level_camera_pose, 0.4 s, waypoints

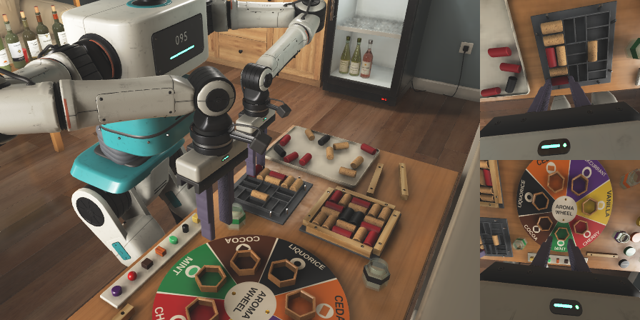R -46 501 552, 0 100 0, -59 0 -81, 40. L 37 631 931, 0 100 0, -52 0 -86, 44. Base. Camera 668, -1 55 84, 100 1 0
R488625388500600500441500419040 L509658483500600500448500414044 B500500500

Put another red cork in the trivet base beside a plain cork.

R489625388 L509662483500600500448500414037
